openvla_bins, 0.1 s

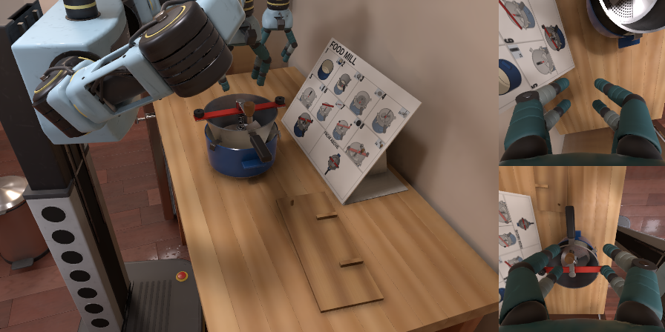R -19 -186 836, 2 81 58, -95 19 -23, 59, tips 19 -38 131, 19 37 131, -19 38 131, -19 -38 131. L 77 -321 1134, 0 79 62, -100 3 -4, 34, tips 18 25 131, 19 -26 131, -19 -25 131, -19 25 131. Base. Camera 680, 0 -79 -61

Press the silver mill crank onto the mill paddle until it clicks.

done
